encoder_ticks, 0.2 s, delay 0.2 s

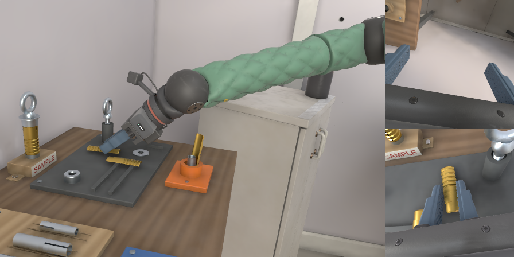R joints 68 77 -85 111 -140 38 54, 804 -505 19, 76 6 -65, 8 -100 0, 20. L joints 96 38 -87 89 94 -97 51, 868 189 237, 0 0 -100, 0 100 0, 110. Torso joints 559. Base. Camera 544 116 302, 12 -94 -33, -98 -16 9
2826,2923,1080,3307,452,2476,2662,20,3143,2486,1059,3056,3122,947,2623,110,559,0,0,2048

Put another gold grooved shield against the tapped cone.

2922,2915,1069,3310,762,2698,2484,15,3142,2486,1059,3057,3122,947,2623,110,560,0,0,2048
